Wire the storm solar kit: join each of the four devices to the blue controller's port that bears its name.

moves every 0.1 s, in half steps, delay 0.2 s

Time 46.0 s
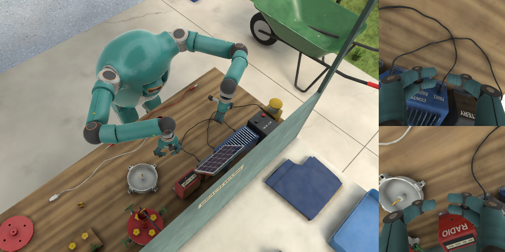C555 R492833441500600500593500536018t500482630i512517630m488517630e419787437 L559833497500600500542500591018t500518629i512483630m488483630e578790568

R422500486501536502500 L454500512501470502500
R422502486501536502500 L454502512500468500500e496492493
R422502486500534500500 L454502512500468500500e496486497
R420502487500534500500 L455502514500470500500e496494493
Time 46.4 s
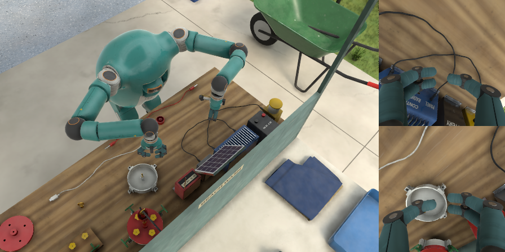C555 R475833439500600500600500510018t500482630i512517630m488517630e401784440 L549833500500600500519500598018t500518629i512483630m488483630e578789567

R422500486500536500500 L455502514501470502500e495496491
R422504486501536502500 L455506514501468502500
R422498484500534500500 L456498511500468500500
R420504487501534502500 L455504514500470500500
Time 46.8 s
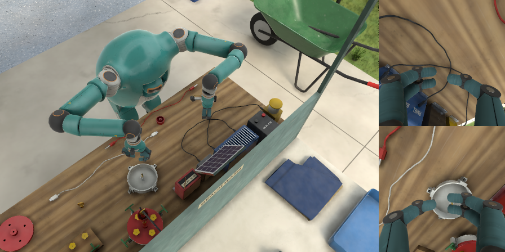C555 R458834436500600500598500483018t500482630i512517630m488517630e384781447 L539834503500600500496500600018t500518629i512483630m488483630e577788565

R421500485500536500500 L454502512500470500500
R422502486500536500500 L454504512501470502500
R422502486500534500500 L455504514501470502500
R420504487501534502500e456488552 L457504513500468500500
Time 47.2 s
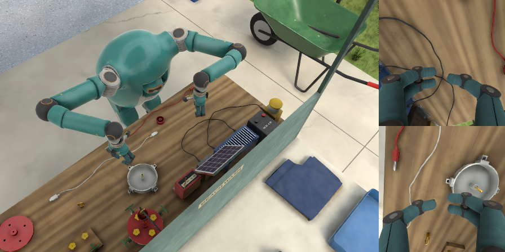C555 R440834433500600500590500457018t500482630i512517630m488517630e370777458 L529834506501600500473500596018t500518629i512483630m488483630e575786562

R420504487500536500500 L455504514500468500500
R422506486500534500500 L455506514500468500500
R422510486501532502500 L457508513500470500500
R430514489499524503500 L458510512501476502500
